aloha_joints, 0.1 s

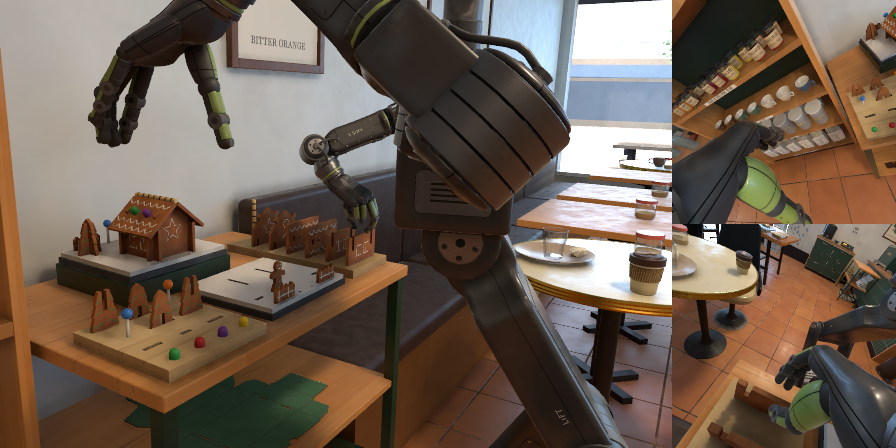R joints 91 81 -112 109 -77 104 54, 236 -436 914, -9 -24 -97, -93 36 0, 26, tips 15 26 125, 24 68 126, 6 67 126, -10 40 66, -22 39 60. L joints 97 101 -55 127 98 -92 28, 305 399 1188, 0 0 -100, -100 0 0, 96, tips 15 12 123, 21 -106 124, 4 -106 125, -13 -107 122, -28 -104 102. Torso joints 449. Base. Camera 11 958 1236, 20 -95 -22, -98 -21 2
[1.701, 1.763, -0.952, 2.218, 1.713, -1.604, 0.488, 1.00, 0.015, 0.012, 0.123, 0.021, -0.106, 0.124, 0.004, -0.106, 0.125, -0.013, -0.107, 0.122, -0.028, -0.104, 0.102, 1.586, 1.416, -1.953, 1.906, -1.346, 1.821, 0.943, 0.27, 0.015, 0.026, 0.125, 0.024, 0.068, 0.126, 0.006, 0.067, 0.126, -0.010, 0.040, 0.066, -0.022, 0.039, 0.060, 0.449, 0.000, 0.000, 0.000]

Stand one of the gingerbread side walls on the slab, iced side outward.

[1.702, 1.763, -0.952, 2.218, 1.713, -1.604, 0.488, 1.00, 0.015, 0.012, 0.123, 0.021, -0.106, 0.124, 0.004, -0.106, 0.125, -0.013, -0.107, 0.122, -0.028, -0.104, 0.102, 1.577, 1.412, -1.957, 1.901, -1.355, 1.812, 0.941, 0.28, 0.015, 0.026, 0.125, 0.024, 0.068, 0.126, 0.006, 0.067, 0.126, -0.010, 0.040, 0.066, -0.021, 0.039, 0.059, 0.449, 0.000, 0.000, 0.000]
